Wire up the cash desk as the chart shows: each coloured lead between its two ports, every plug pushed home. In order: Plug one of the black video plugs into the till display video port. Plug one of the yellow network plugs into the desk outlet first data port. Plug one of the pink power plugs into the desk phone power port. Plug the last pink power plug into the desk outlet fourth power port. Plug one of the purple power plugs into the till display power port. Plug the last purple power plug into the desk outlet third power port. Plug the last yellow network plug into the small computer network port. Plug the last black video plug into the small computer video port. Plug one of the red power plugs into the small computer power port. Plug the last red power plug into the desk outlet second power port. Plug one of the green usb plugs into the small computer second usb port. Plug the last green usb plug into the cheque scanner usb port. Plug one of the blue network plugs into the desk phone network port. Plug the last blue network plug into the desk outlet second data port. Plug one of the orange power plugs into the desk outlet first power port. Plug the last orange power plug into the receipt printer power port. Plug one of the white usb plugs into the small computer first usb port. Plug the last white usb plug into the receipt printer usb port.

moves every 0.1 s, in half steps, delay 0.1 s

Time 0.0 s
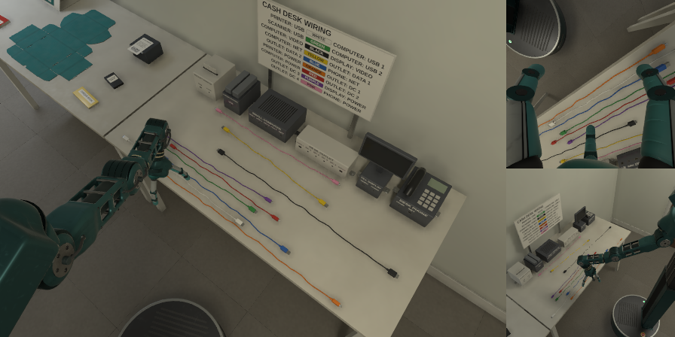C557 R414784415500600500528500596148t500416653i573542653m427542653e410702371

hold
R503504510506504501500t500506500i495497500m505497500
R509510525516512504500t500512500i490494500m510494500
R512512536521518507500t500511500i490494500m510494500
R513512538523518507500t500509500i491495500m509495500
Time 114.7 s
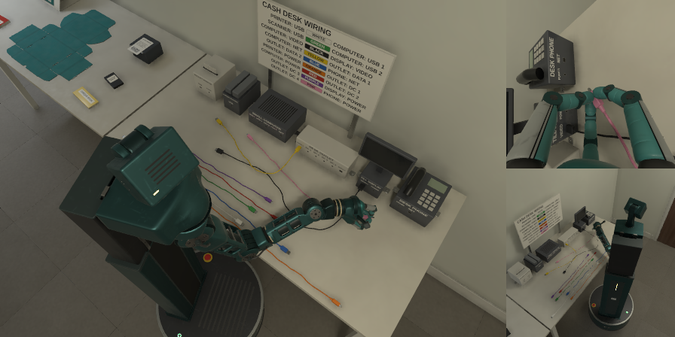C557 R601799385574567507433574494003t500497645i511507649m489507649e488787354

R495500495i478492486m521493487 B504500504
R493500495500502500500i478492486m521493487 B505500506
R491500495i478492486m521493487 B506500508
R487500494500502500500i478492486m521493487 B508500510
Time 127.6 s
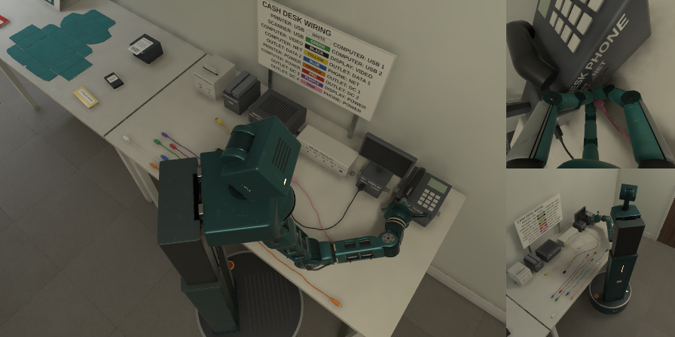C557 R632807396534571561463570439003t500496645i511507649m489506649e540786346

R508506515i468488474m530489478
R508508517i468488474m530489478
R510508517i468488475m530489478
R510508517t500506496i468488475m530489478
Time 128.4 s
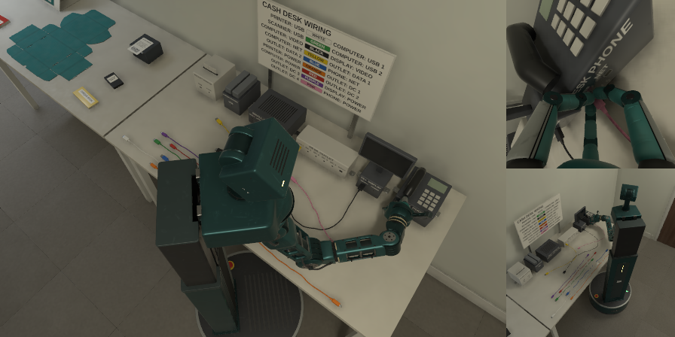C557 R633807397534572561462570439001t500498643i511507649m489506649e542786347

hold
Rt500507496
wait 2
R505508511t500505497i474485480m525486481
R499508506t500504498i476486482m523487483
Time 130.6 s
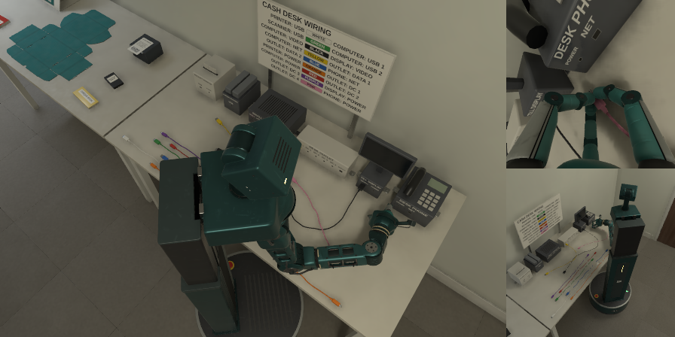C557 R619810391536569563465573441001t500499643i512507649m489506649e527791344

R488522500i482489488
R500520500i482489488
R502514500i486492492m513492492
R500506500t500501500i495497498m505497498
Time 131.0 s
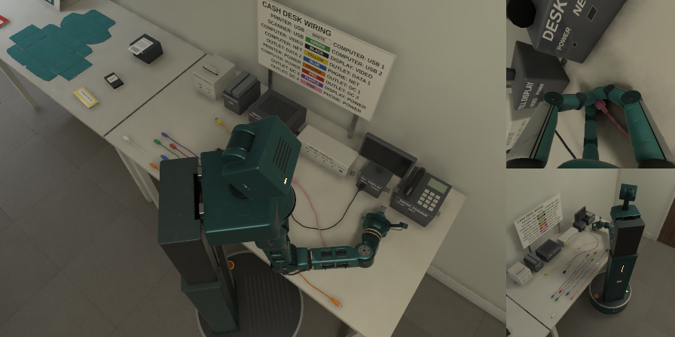C557 R615815392537567564466574442001t500499643i512507649m489506649e521792344

R500502500t500499500i501500500m499500500
Rt500498500
Rt500497500i501501499m499501499
Rt500497500i501501499m499501499
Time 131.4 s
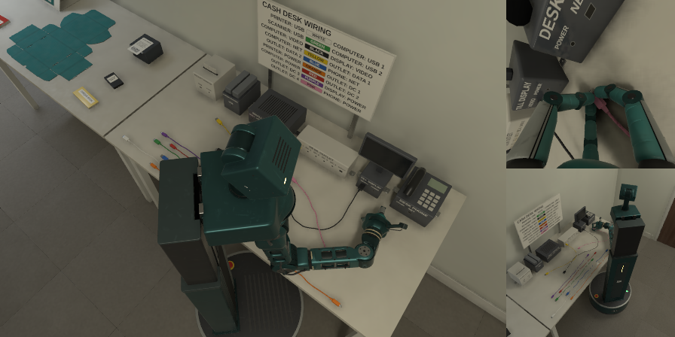C557 R615815392537567564466574442005t500498644i514508650m487507650e521792344

Rm498501500
Ri501501500
hold
Rt500492504i501501501m499501501
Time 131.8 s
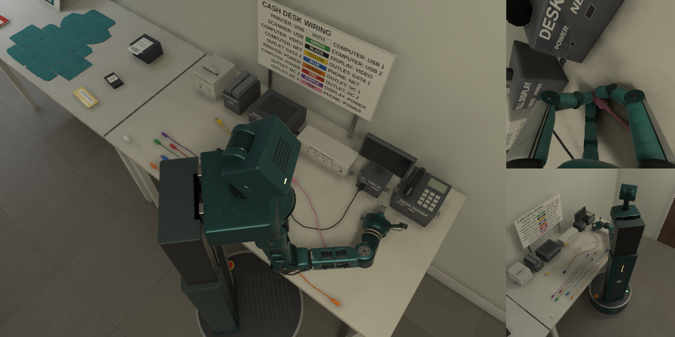C557 R615815392537567564466574442009t500495643i515509649m486508649e521792344

Rt500488507i502501502m497502502
Rt500487507i503502502
Rt500491505m497502502
R500498500t500495502i503502502
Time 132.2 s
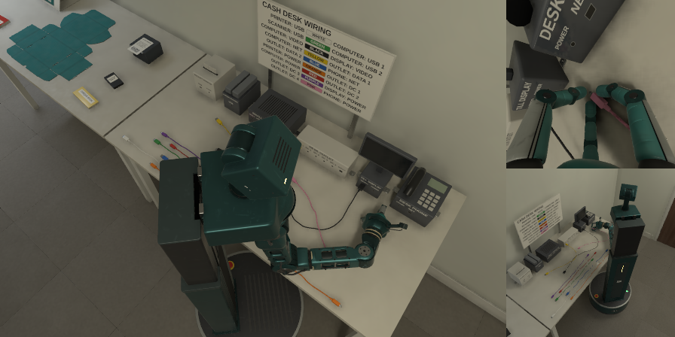C557 R615815392537567564466574442020t500482651i517510651m483510651e522792344

R500490500m497502502
R498478498i502501501m498501501
R486468484t500504499i495497498m504497498
R472464468t500509496i489493494m512493494
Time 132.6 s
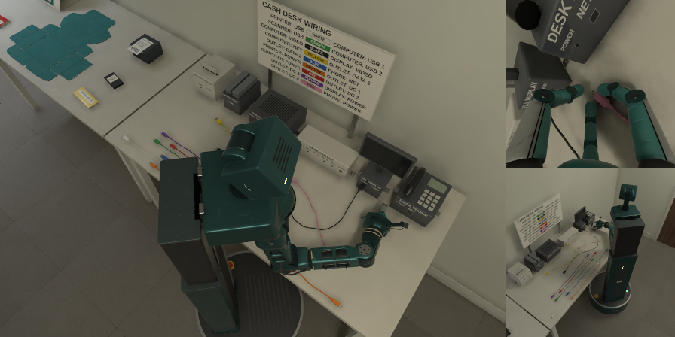C557 R615812391537567564466574442026t500479652i519511653m481511653e521792344

R459456454t500501500i497498499m503498499
R454450450t500496502i504502502m496502502
R459458456
R470470468
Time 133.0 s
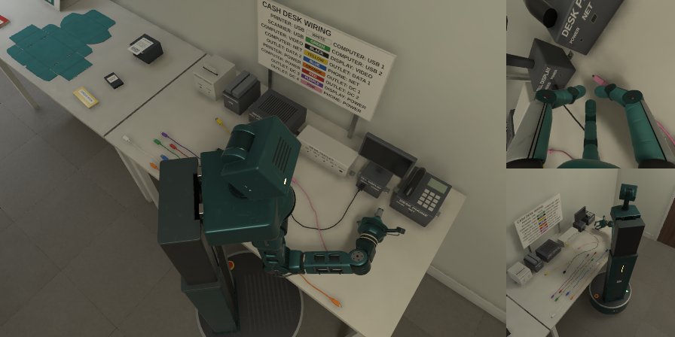C557 R607804383538567564466574442017t500482651i514508651m486508651e516793343

R484482482
R493492493
hold
R500500500
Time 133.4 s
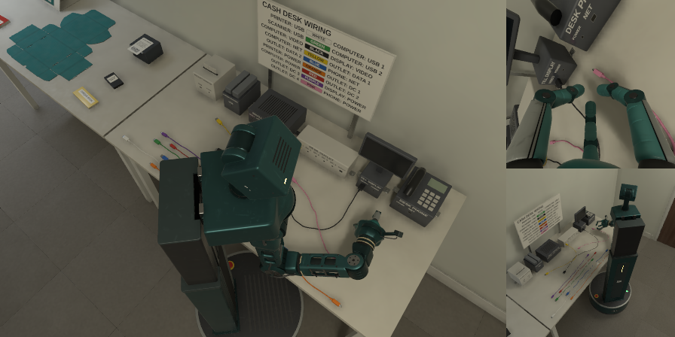C557 R603799378537567564466574442024t500480653i518510652m482510652e513793343

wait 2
R516512514500494500500
R534528531500488500500
R547542540500482500500
R547550542500482500500
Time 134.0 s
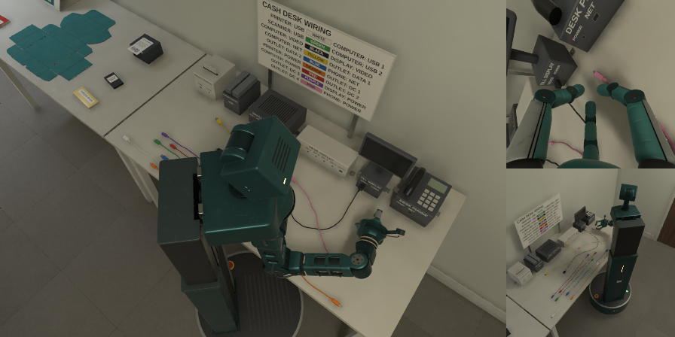C557 R606802381535567565469574440024t500480653i518510652m482510652e518792343

R534552533
R516548518500496500500
R503534506
R500520500
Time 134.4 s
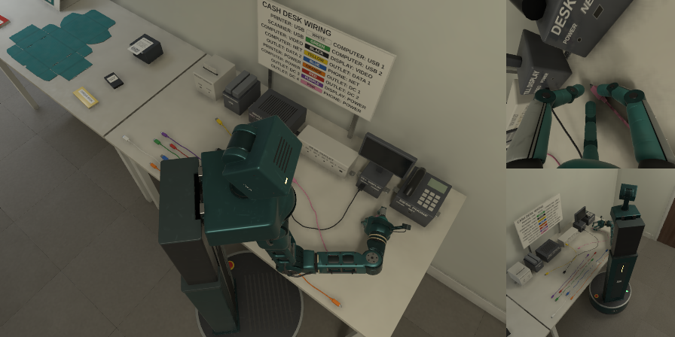C557 R613811388529567568474574438024t500480653i518510652m482510652e526791343

R500510498
R500506498t500503500i498499500m502499500
R500508500t500505500i494496501m506496501
R500508500t500505500m508496501
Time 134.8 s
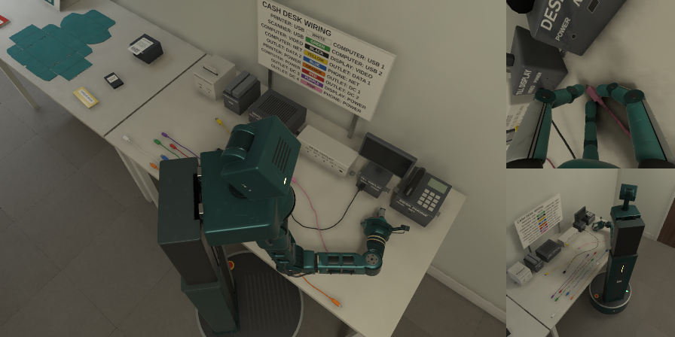C557 R613815388529567569474574438022t500480653i517510652m483510652e526791343

R500508500t500505500i496498500m503498500
R500510500t500505500i501500500m499501500
Rt500502499i495497498m505497498
Rt500507495i488493493m513493493
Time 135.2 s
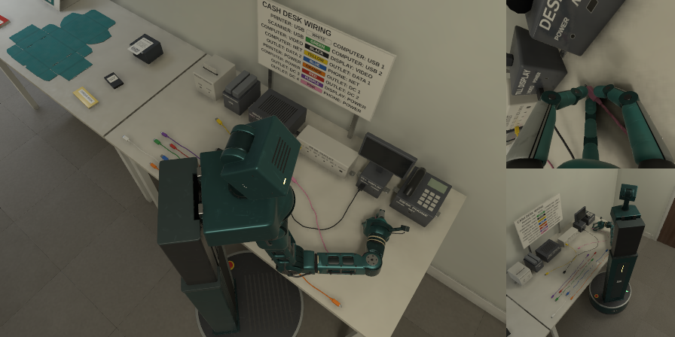C557 R613815388529567569474574438011t500487653i513507653m487507653e526791343

R500510502t500511493i481489489m519489489
R500510502t500514491i475486483m525486483
Rt500510494i475486482m525486482
Rt500505497
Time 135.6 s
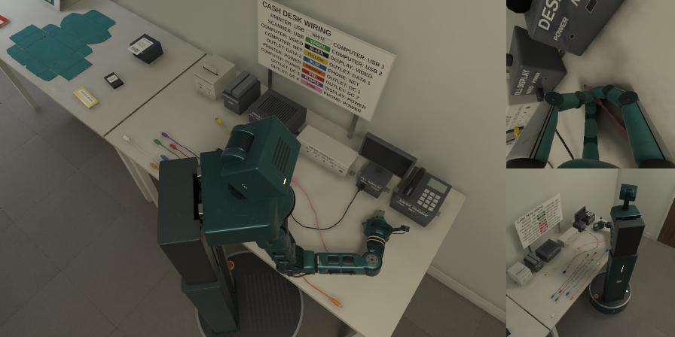C557 R613815388529567569474574438002t500498646i511507652m489506652e526791343

Rt500503499
hold
Rm525486482
hold
Ri475486482
R498506502
R498498502i475486482
R498486502
R500468500t500502499i474486482m526486482
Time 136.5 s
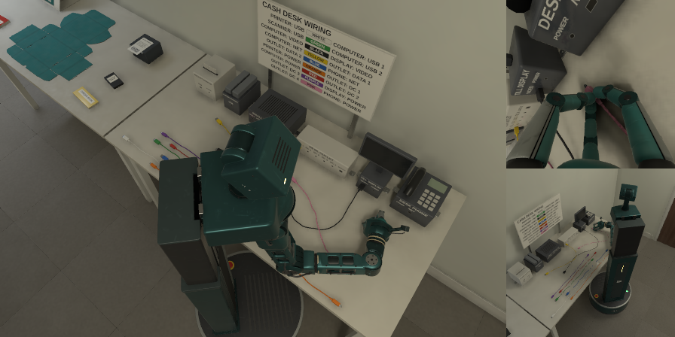C557 R613815388529567568474574438001t500500645i511507652m489506652e526791343

R508464501500506500500i474486482m526486482
R524476505500514500500i474487482m526487482
R537486511500522500500i474487482m526487482
R549488512500530498500i474487482m526487482
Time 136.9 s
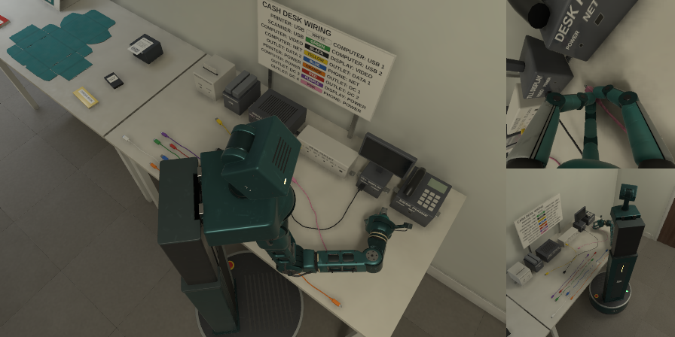C557 R615810389532567567471574439001t500500645i511507652m489506652e526791343

R547486512500530498500i474487482m526487482
R535488509500524498500i474487482m526487482
R524490505500516498500i474487482m526487482
R514496504500510500500i474487481m526487481
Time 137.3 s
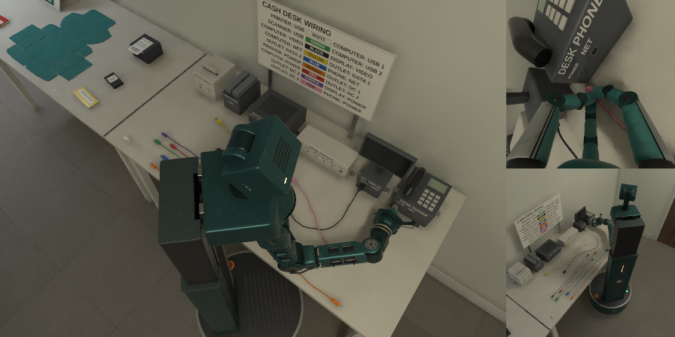C557 R624807391543567560461574445001t500500645i511507652m489506652e527791345

Ri474487481m526487481
Ri474487481m527487481
Rt500501499i474487481m527487481
Ri473487481m527487481
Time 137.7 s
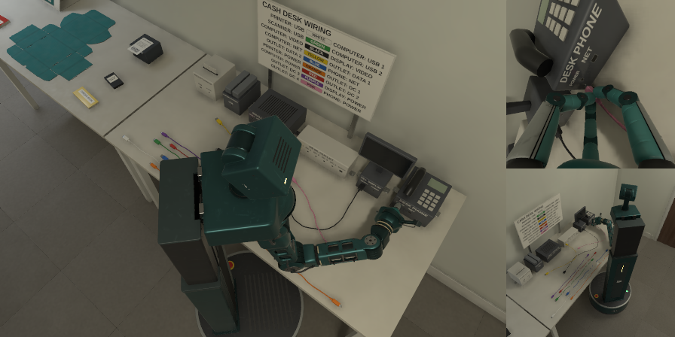C557 R627807391547567557458574448001t500500645i511506652m489506652e527791345

Ri473488481m527488481
Rt500501500i473488482m527488482
Ri473488482m527488481
Ri473488481m527488481
Ri473488481m527488481
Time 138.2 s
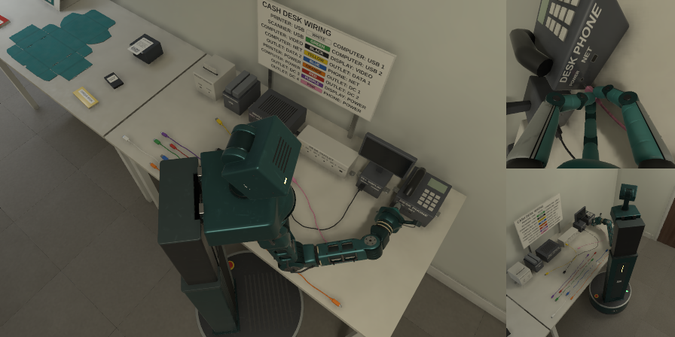C557 R627807391547567557458574448001t500499645i511506652m489506652e527791345

Ri473488481m527488481
R504500501500498500500i473488481m527488481
R510500501502496502500i473488481m527488481
R512498502i473488481m527488481
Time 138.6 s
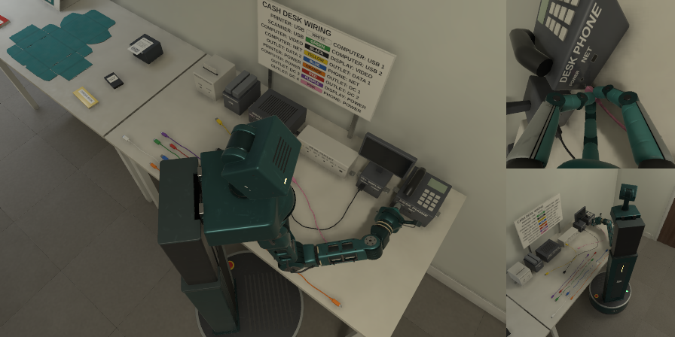C557 R627807391546567558458574447001t500499645i511506652m489506652e527791345

R509498505i473488481m527488481
R505500507i473488481m528488481
R505500507i473488481m528488481
R505500505i473488481m528488481
